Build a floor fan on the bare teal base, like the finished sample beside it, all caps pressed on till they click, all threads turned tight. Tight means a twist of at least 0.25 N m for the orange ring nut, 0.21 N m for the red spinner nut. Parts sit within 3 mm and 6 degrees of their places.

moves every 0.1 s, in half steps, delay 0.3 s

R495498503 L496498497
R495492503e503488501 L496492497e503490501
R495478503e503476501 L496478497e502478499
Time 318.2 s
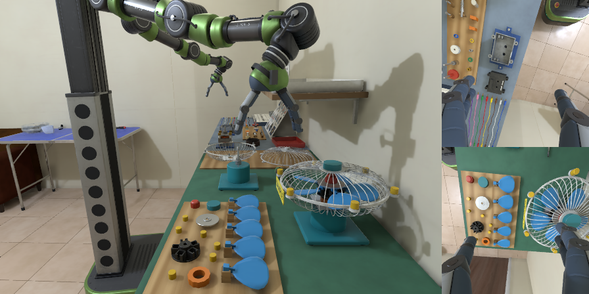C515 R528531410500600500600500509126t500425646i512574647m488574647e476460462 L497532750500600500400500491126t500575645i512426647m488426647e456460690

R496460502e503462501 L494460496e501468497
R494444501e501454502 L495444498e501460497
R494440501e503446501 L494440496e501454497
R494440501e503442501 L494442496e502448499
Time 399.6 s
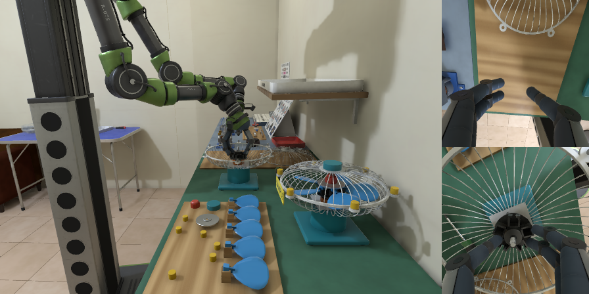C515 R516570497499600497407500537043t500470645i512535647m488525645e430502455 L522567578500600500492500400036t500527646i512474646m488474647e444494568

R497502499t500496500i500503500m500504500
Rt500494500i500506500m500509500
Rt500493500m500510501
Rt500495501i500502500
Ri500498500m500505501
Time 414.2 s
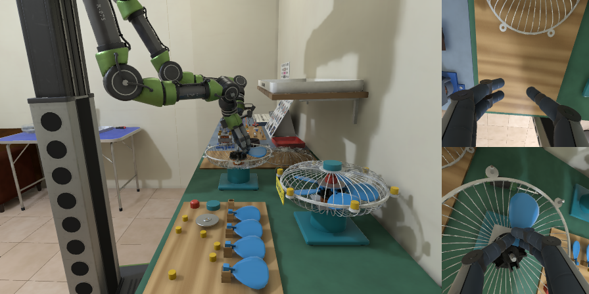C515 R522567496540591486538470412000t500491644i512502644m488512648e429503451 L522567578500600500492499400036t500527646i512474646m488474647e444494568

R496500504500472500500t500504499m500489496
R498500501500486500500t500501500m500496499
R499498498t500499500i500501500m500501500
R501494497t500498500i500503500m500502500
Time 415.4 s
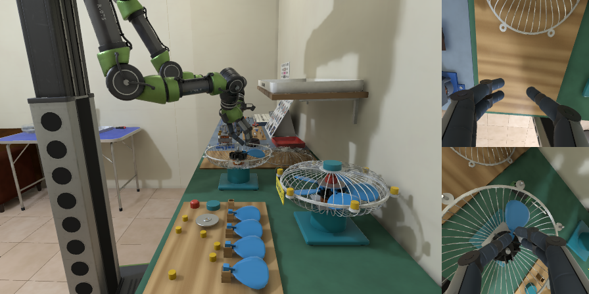C515 R522558497541591500564471429012t500485645i512512645m488517647e430502451 L522567578500600499492499400036t500527646i512474646m488474647e444494568

R472484375503514505500
R468504362502514508500
R466518358502516508500
R467532360501516506500
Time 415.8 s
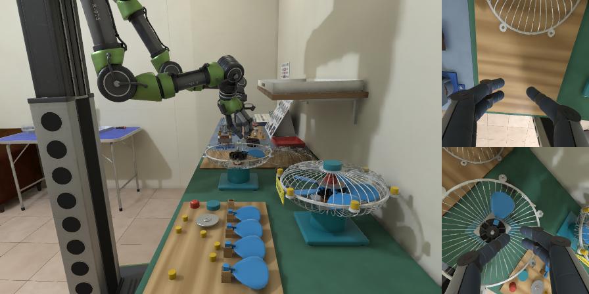C515 R519551481539592499560474425017t500482646i512516646m488517646e424503447 L523567578500600499492499400036t500527646i512474646m488474647e444494568

R466542362501516506500
R466554367499514507500
R468564371498514505500
R469576377498514505500
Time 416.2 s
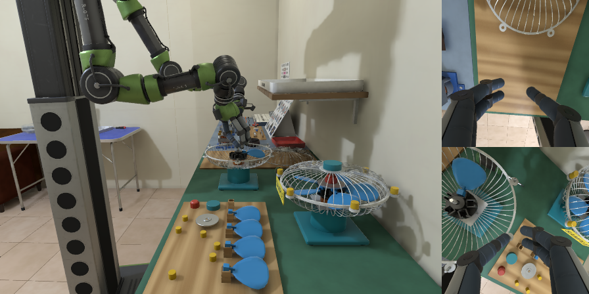C515 R513556457535594497554478419018t500482646i512516646m488517646e417504445 L522567578500600499492499400036t500527646i512474646m488474647e444494568

R469584386498514505500
R473586404498512505500
R479582423499510503500
R485568449499506503500
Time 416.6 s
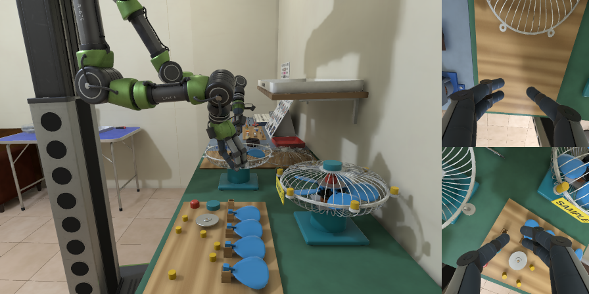C515 R508568435531595495548480415018t500482646i512516646m488517646e416504445 L522567578500600499492499400036t500527646i512474646m488474647e444494568

R491552469
R495530485498502501500
hold
hold
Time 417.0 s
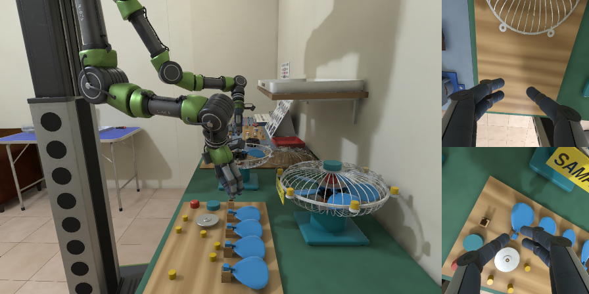C515 R506581424529595494545481413018t500482646i512516646m488517646e419504444 L523567578500600500492500400036t500527646i512474646m488474647e444494568

hold
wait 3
R499498503
hold
hold
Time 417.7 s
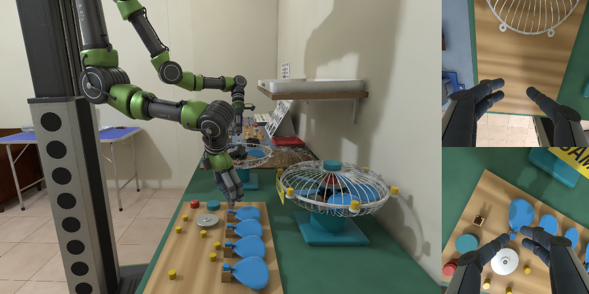C515 R505583423529595493544480413018t500482646i512516646m488517646e420504443 L522567578500600500492500400036t500527646i512474646m488474647e444494568

hold
R497512499
R497524499
R497530499
R497530499500502500500
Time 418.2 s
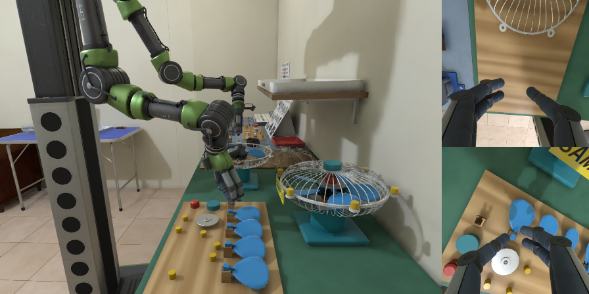C515 R505583423529595493544480413018t500482646i512516646m488517646e420504443 L522567578500600500492500400036t500527646i512474646m488474647e444494568

R496528500
R497526499
R497516499
hold
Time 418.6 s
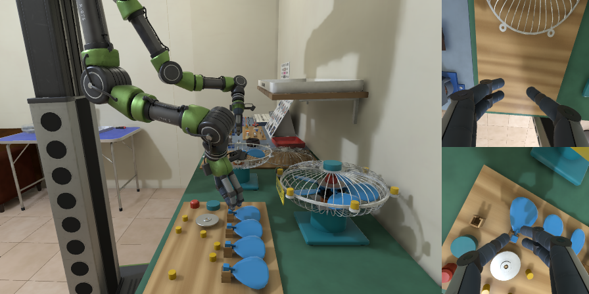C515 R505588423529596493544480412018t500482646i512516646m488517646e421503443 L523567578500600500492500400036t500527646i512474646m488474647e444494568

hold
R498500501t500505500i500496500m500496500
Rm500495500
Rt500506500i500496500
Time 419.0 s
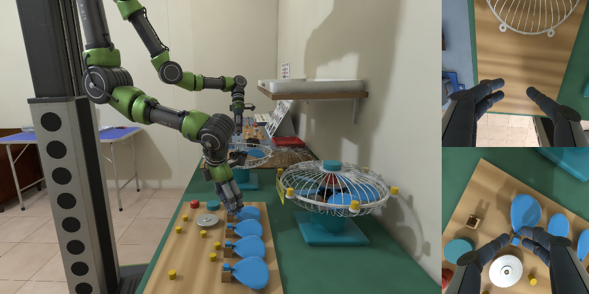C515 R505591423529596493544480412018t500482646i512516646m488517646e422503442 L523567578500600500492500400036t500527646i512474646m488474647e444494568

Rt500501500i500495500m500495500
Rm500495500
Ri500495500m500500499
Ri500495500m500500499
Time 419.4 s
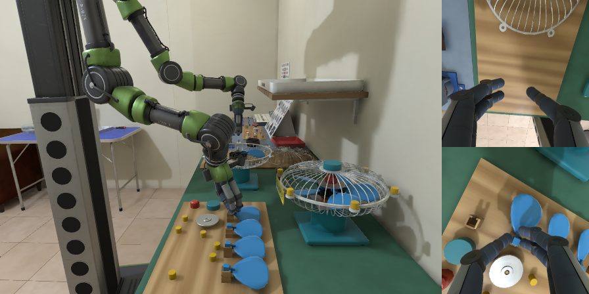C515 R505591423529596493544480412009t500486646i512512646m488513647e422503442 L522567578500600500492500400036t500527646i512474646m488474647e444494568

Ri500495500
Rt500504499i500499499m500498500
Rt500507497i500497498m500495499
hold
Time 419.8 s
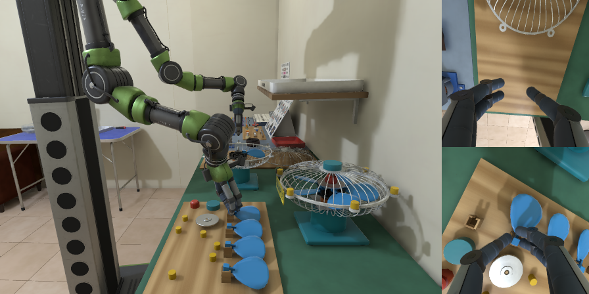C515 R505591423529596493544480412008t500486646i512508647m488513646e422503442 L523567578500600500492500400036t500527646i512474646m488474647e444494568

Ri500497498
Rt500505498i500496498m500494498
Rt500505498i500495498m500493497
hold
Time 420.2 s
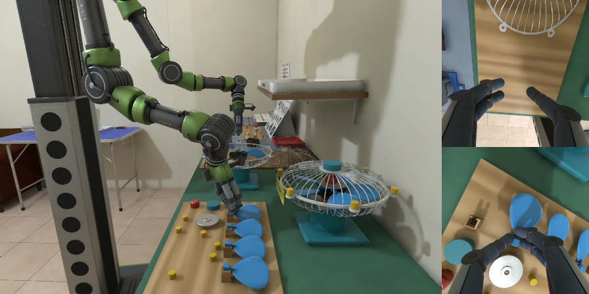C515 R505591423529596493544480412004t500489644i512507646m488513647e422503442 L523567578500600500492500400036t500527646i512474646m488474647e444494568

hold
R496494500499500494500m500492497
R494486501498500487500t500506498m500491497
R494468501498500487500t500507497i500496498
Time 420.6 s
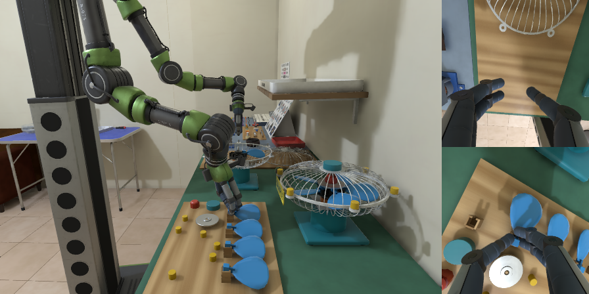C515 R505591423529596493544480412002t500490644i512506646m488512647e422503442 L523567578500600500492500400036t500527646i512474646m488474647e444494568

R495450503500500491500t500508497m500490496
R500430513503506496500t500506498m500491497
R506418530506512499500t500502500i500501501m500494498
R514408554512524501500t500501500i500503501
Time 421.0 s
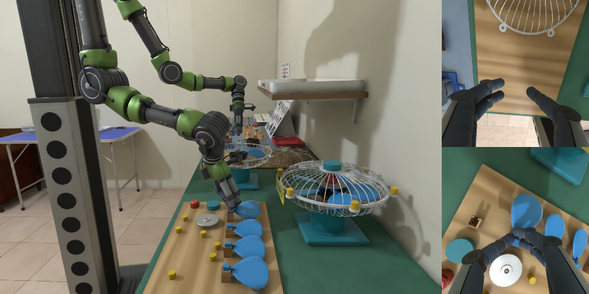C515 R505586423534594492542477412000t500491644i512503644m488512647e417504445 L523567578500600500492500400036t500527646i512474646m488474647e444494568

R520402575516532501500t500502499i500502500
R523404594519540502500t500504498i500500499m500493497
R525410606521546501500t500505498i500498500m500492497
R526422617523550502500t500506498i500498500m500491497
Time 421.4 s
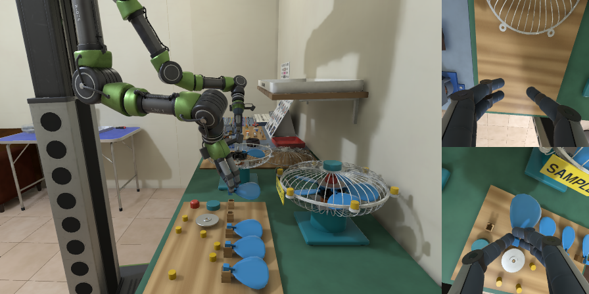C515 R507571431533594493531482407002t500490645i512504645m488512647e412504446 L523567578500600500492500400036t500527646i512474646m488474647e444494568

R527434623524552503500t500507497i500497499m500490496
R529450629524554503500t500507497
R531466632524554503500t500507497i500498499m500489496
R531486637524554503500
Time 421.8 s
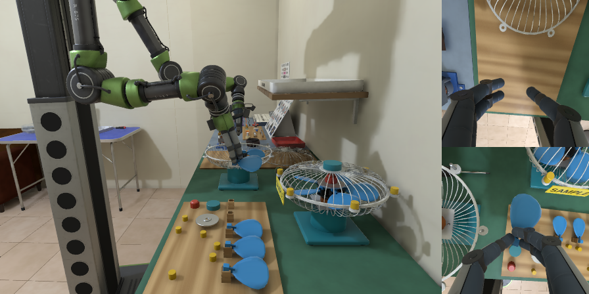C515 R511557451530595495503494400000t500490644i512502644m488512647e409503446 L522567578500600500492500400036t500527646i512474646m488474647e444494568

R529506633521552503500
R526526617517546503500
R518540594514538502500
R512544563512526501500
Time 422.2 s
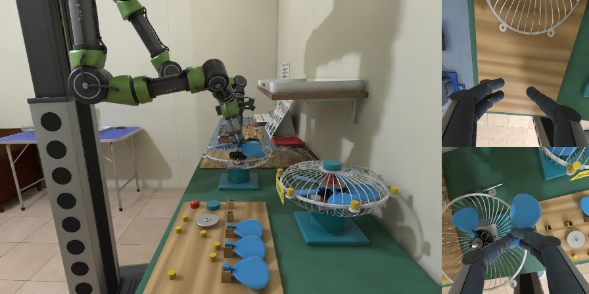C515 R517553475526597498471506405000t500491644i512501644m488512647e412504444 L523567578500600500492500400036t500527646i512474646m488474647e444494568

R507540537507516501500
R504526516
Rt500503499i500501500m500491496
Rt500501500i500503501m500493497
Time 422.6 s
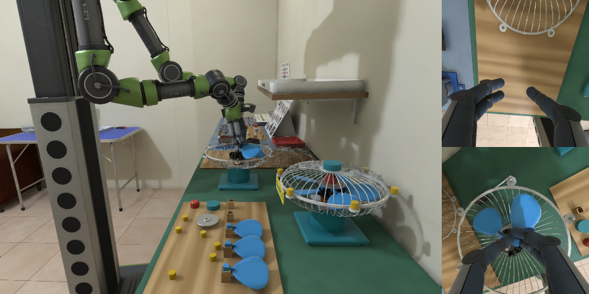C515 R520560488525597500454512412000t500491644i512501644m488512647e415504445 L523567578500600500492499400036t500527646i512474646m488474647e444494568

hold
hold
Ri500501501m500494498
R497500499502500499500
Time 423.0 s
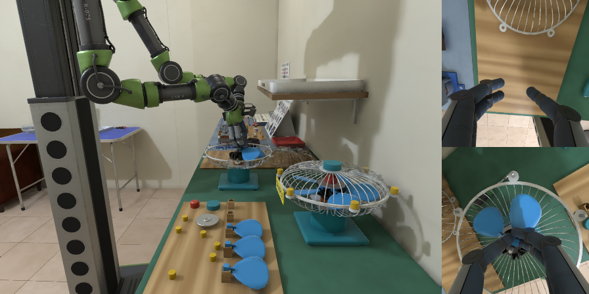C515 R520562489524597501453512413001t500489645i512503644m488512646e416504445 L522567578500600500492500400036t500527646i512474646m488474647e444494568

R498498496505502497500
R497498495508504498500
R499502494508504498500
R499506498
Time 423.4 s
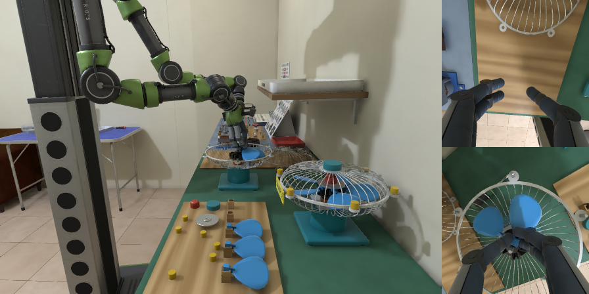C515 R520562489525597502453514413002t500489645i512505645m488512647e416504445 L522567578500600500492499400036t500527646i512474646m488474647e444494568

R497512499
R498512501
R497510499
R497508499
